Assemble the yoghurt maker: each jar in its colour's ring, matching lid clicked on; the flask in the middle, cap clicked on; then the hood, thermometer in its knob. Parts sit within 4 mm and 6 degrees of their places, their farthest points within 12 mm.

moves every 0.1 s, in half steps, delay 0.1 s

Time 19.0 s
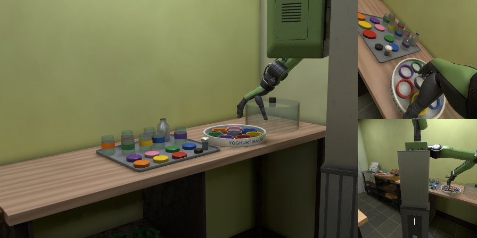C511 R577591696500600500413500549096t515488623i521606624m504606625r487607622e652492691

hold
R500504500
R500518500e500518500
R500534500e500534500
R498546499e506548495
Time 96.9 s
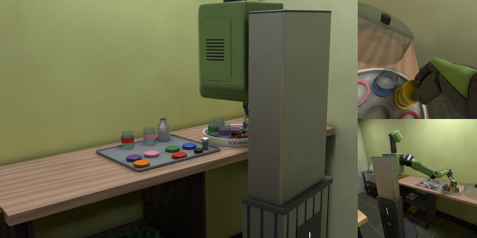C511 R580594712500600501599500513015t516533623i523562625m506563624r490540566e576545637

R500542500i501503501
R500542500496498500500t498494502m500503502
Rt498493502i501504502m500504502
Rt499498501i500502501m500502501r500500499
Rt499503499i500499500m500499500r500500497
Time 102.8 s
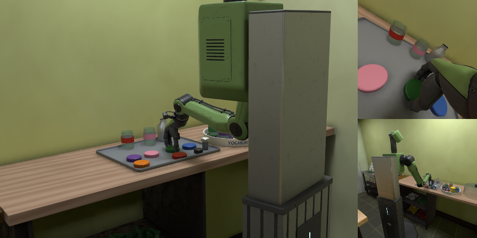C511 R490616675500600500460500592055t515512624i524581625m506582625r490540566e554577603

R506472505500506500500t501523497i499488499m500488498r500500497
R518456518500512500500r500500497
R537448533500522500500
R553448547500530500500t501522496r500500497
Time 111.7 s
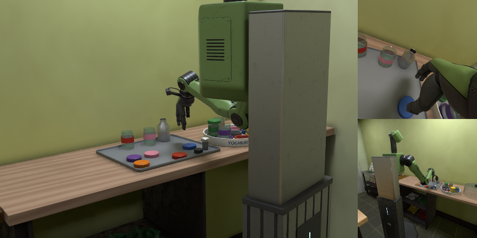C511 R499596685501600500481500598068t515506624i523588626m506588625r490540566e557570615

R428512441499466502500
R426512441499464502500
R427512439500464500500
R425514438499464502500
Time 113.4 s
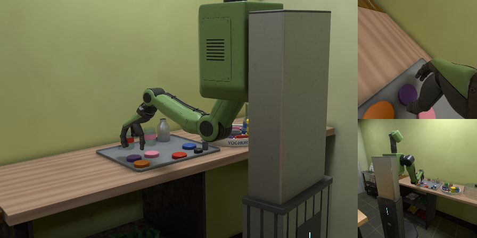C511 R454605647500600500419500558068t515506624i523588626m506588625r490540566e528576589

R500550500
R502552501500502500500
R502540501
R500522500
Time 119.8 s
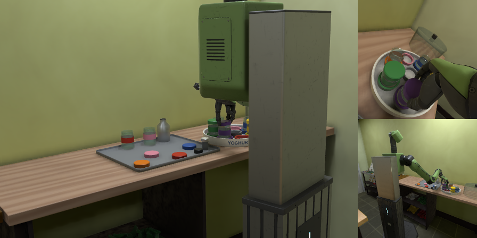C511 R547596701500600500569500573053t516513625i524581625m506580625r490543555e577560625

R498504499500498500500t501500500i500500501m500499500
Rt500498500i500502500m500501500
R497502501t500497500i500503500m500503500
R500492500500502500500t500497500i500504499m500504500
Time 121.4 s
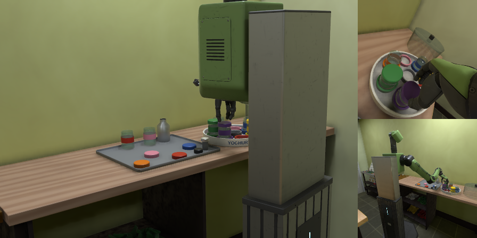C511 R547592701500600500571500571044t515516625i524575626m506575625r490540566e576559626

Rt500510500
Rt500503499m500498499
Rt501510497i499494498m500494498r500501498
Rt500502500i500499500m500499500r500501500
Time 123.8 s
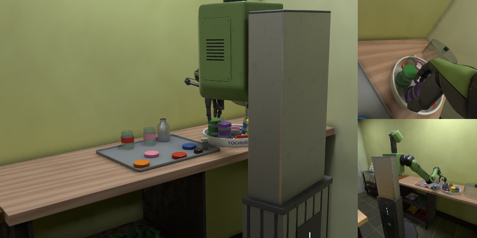C511 R534589699500600499546501589058t515510625i523583625m506583626r490540566e572561625

R434498489500464500500
R431498491500464500500
R428500492500464500500
R426500492502466501500
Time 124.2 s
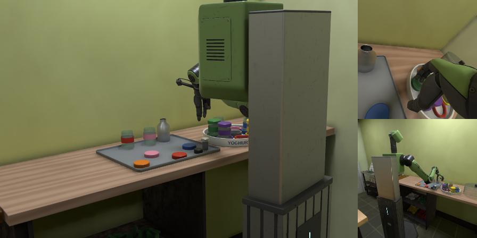C511 R520589697500600499520501598058t515510625i523583625m506583626r490540566e566564623

R424500488502466501500
R419500488500464500500
R415502488500464500500
R417502489502466501500
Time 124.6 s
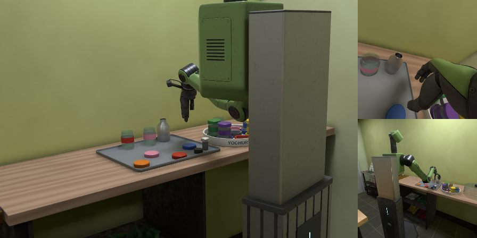C511 R503589695500600499494501600058t515510625i523583625m506583626r490540566e556565621

R429506491502472501500
R446510492500480500500
R469508494500490500500
hold
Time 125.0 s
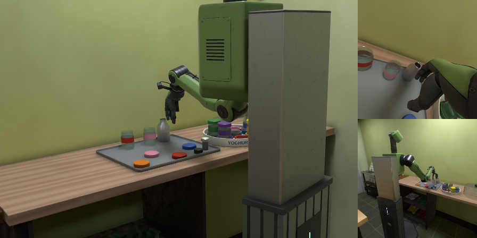C511 R489590693500600500475500597058t515510625i523583625m506583626r490540566e546565620

hold
R501500498500500500500
B501500500
B510500504
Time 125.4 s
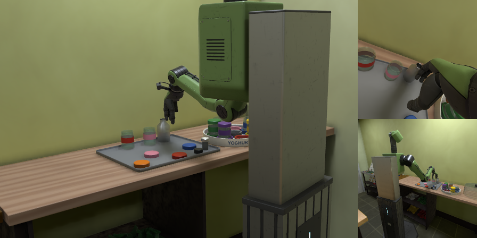C511 R489590693500600500474500597058t515510625i523583625m506583626r490540566e545565619

B524500509
B538500514
B543501516
B538501515
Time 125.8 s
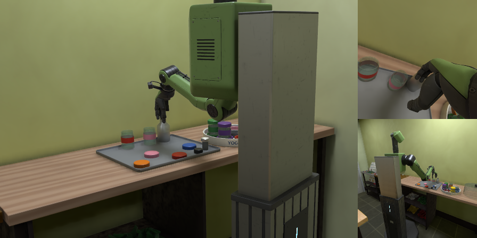C511 R476590699500600500472500596058t515510625i523583625m506583626r490540566e536565625

B523500509
hold
hold
hold
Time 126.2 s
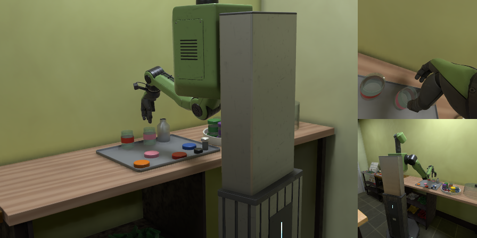C511 R465591703500600500470500595058t515510625i523583625m506583626r490540566e525565632

hold
hold
hold
hold
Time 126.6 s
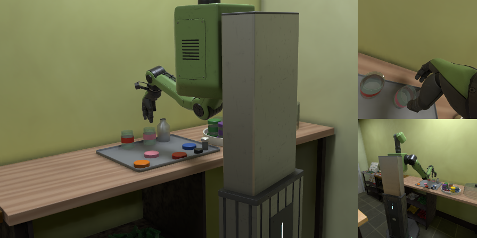C511 R465591703500600500470500595058t515510625i523583625m506583626r490540566e525565632

hold
hold
hold
R497528501500498500500
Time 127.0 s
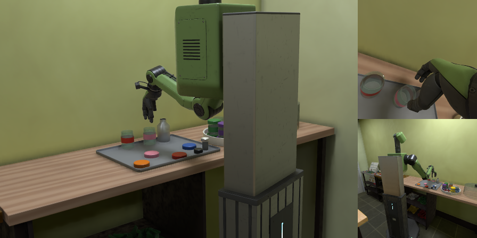C511 R465590703500600500470500595058t515510625i523583625m506583626r490540566e525565632

R498554499500496500500
R498558499500496500500
R499544502500496500500
R500524500
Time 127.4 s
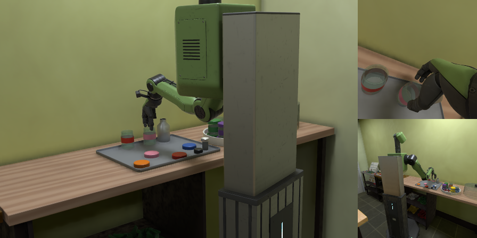C511 R465601703500600500467500594058t515510625i523583625m506583626r490540566e526567630

hold
hold
Rt500503500i500496500m500496500
R500500500i500495500m500495500
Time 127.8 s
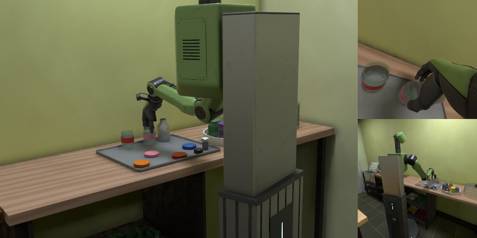C511 R465602703500600500467500594057t515511625i523583625m506583626r490540566e526567630

Rt500504500i500495500m500495500
Rt500504500i500495500m500494500
Rt500504500i500495500m500494500
Rt500499500i500495500m500494500
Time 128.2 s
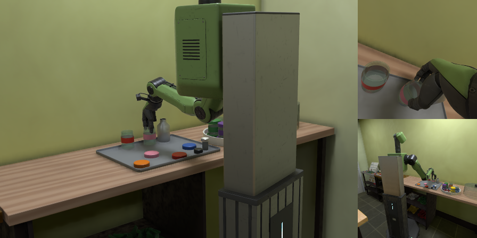C511 R465602703500600500467500594047t515514625i523576625m506576626r490540566e526567630

Rt500505499i500499500m500498499r500500499
Rt501515498i500496499m500496498r500500497
Rt501524496i499493499m500493497
Ri499491498m500491497r500500497
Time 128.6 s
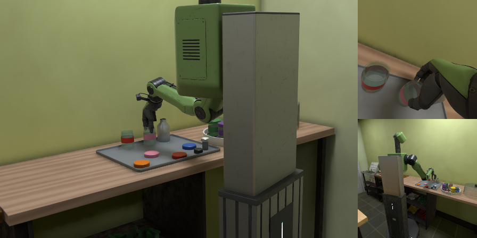C511 R465602703500600500467500594044t515516624i524576625m506576625r490540564e526567630

R500496500t501522496i499488498m500488497r500500497
R500478500500502500500r500500497
R502454501500504500500r500500497
R508428502500508500500t502523495r500500497
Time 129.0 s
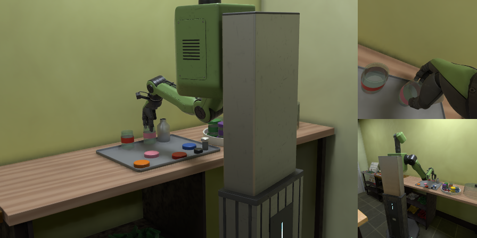C511 R465597703500600500468500595044t515516624i524575625m506575625r490540561e526566631

R515410506500512500500
R527406513500516500500r500501497
R540414515500520500500
R550426520500524500500
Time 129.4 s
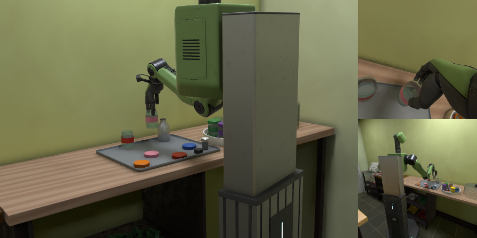C511 R470581705500600500477500597043t515517624i524575625m506575625r490541557e526563635

R560440523498528499500r500501499
R570454526498532499500
R577464530501534498500
R579474531501536498500r500501499
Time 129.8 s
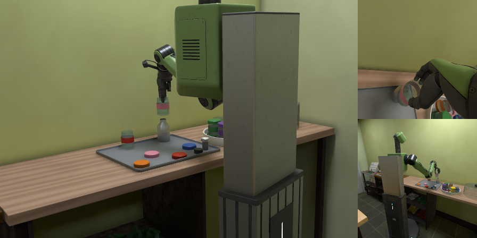C511 R483569710500600499499501600043t515517624i524575625m506575625r490542556e531557642

R579484531498536499500
R580492532498538499500
R580496532501538498500
R581498530501538498500
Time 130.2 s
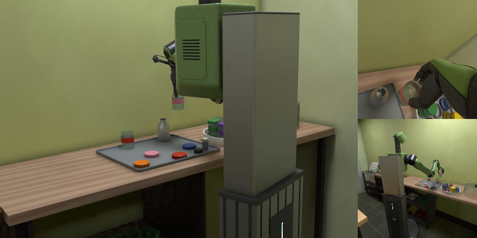C511 R500566717500600499527501596043t515517624i524575625m506575625r490543555e539553647

R580500529501538498500
R580500529500538500500
R581500530500538500500
R583498531500538500500
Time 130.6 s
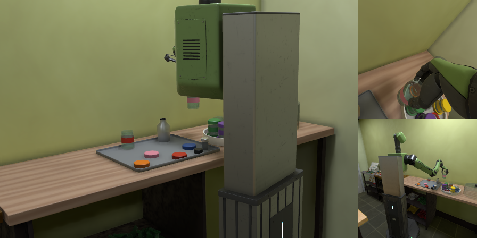C511 R517566724500600499553501585043t515517624i524575625m506575625r490543555e546548650

R585500532500538500500
R591504533501538498500
R596510536501536498500
R596518536501534498500t503522495
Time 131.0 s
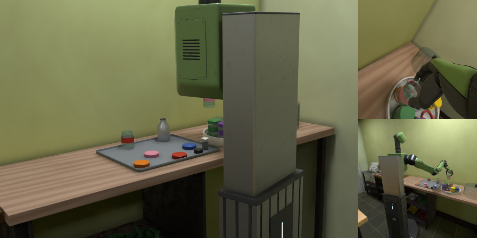C511 R536567731500600498575501566043t515517624i524575625m506575625r490543555e552542653

R595528535502530501500
R585542532503522499500
R572552527503512499500
R555566521
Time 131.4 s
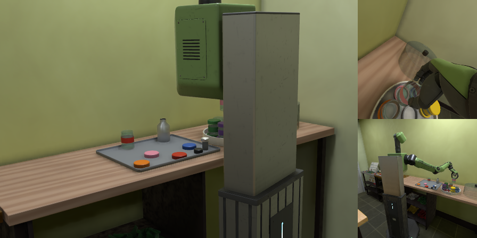C511 R555575739500600499586501550043t516517624i524575625m506575625r490543555e556537656

R538572514
R521572507503496499500
R510560503503494499500
R503534499
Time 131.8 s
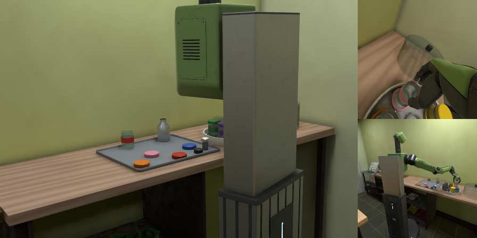C511 R562590742500600500586500551043t516517624i524575625m506575625r490543555e556537656

R498510499500498500500
R498498499500498500500
hold
R500500500
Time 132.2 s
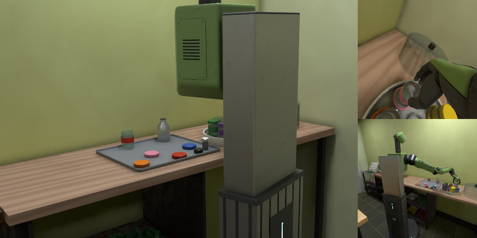C511 R562593742500600500585500553043t516517624i524575625m506575625r490543555e555539655

R500512500500498500500
R498524499500496500500
R498528499500494500500t500522495i498488498
R500526500500494500500
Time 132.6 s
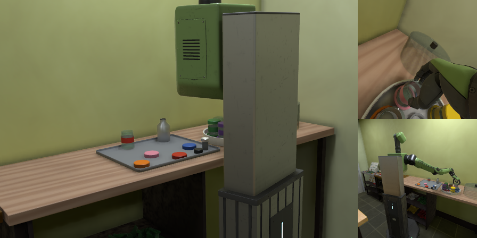C511 R562597742500600500584500554043t516517624i524575625m506575625r490543555e555539655

R500516500500496500500
hold
hold
hold
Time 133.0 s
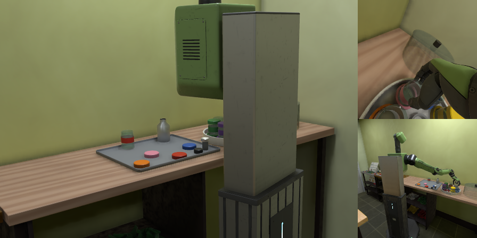C511 R563600742500600500583500556044t515516624i523575625m506575625r490543555e554540654

Rt501512499i499494499m500494499
Rt501500500i500499500m500499500
Rt500498500i500502500m500501500
R498492499t500498500i500503500m500503500
R496470498500506500500t500497500i500504500m500504500
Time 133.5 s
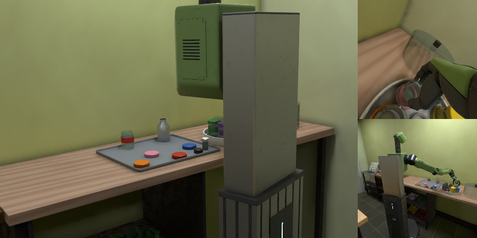C511 R562599742500600500583500556048t516514624i524577625m506576626r490543555e554540654

R495448493500514500500t500494500i500507500m500509500r500499503
R482440479498520499500t500492500i500510500m500511500r500499505
R470446463496522498500r500499505
R452466447497520496500r500499506
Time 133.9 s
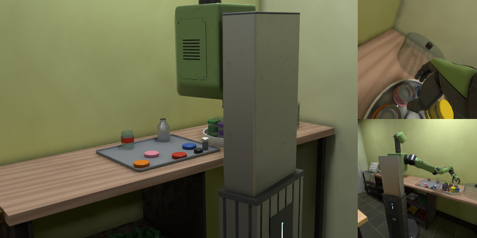C511 R560589739500600499588500547064t515507624i523586625m506586626r490542559e556539655

R439488433497516496500r500499505
R429506421497506494500r500499505
R427512417497494494500
R428516418497480496500
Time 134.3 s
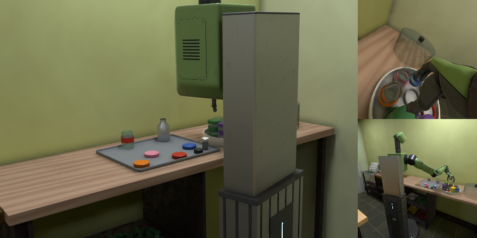C511 R547587724503600498592498540068t515505624i523588625m506589626r490540565e557547650

R431516422497470496500
R438514430498464499500
R444512440498462499500
R450512446497460501500
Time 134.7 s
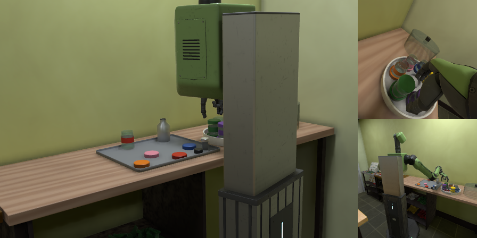C511 R534589708506600499580496559068t515505624i523588625m506589626r490540566e560557642

R452512449497462501500
R453510452497462501500
R454510455497462501500
R458508457499462502500
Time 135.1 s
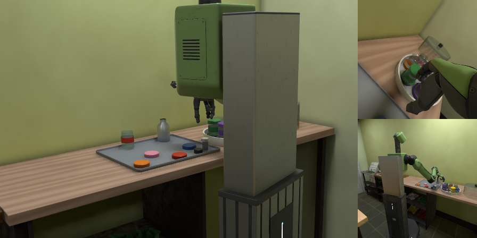C511 R524591698506600500560497580068t515505624i523588625m506589626r490540566e564563635

R458508455499464502500
R458508455497462501500
R460510456497462501500
R458510455499462502500
